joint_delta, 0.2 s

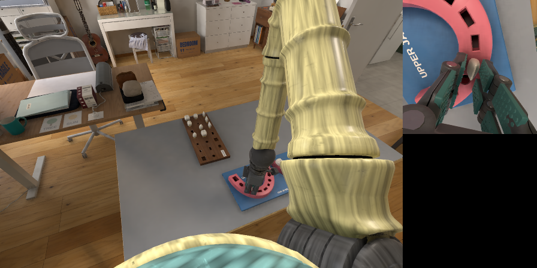R joints 128 26 -22 138 -4 15 -75, 376 -438 59, 0 -2 -100, -70 71 -2, 21. Torso joints 739. Base. Head -30 45. Camera 121 -42 810, 61 -35 -71, -50 -87 0

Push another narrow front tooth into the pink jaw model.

R509497495505499496500507 B500500500 E499500
